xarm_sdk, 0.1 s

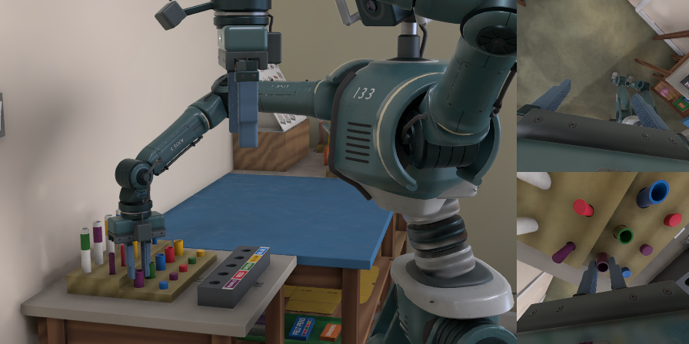R 511 -280 44, 0 0 -100, -92 -39 0, 21. L 358 402 436, 0 0 -100, 0 -100 0, 110. Base. Camera 451 1312 563, -12 -97 -19, -99 12 -1
right.set_servo_cartesian([511.4, -279.5, 44.4, 179.7, 0.1, -66.9])
right.set_gripper_position(162)
left.set_servo_cartesian([357.8, 402.0, 436.1, 180.0, 0.0, 0.0])
left.set_gripper_position(850)
base.move(0.0, 0.0, 0.0)

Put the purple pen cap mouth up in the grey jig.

right.set_servo_cartesian([511.4, -279.5, 56.4, 179.7, 0.1, -66.9])
right.set_gripper_position(102)
base.move(-0.1, -0.1, 0.0)
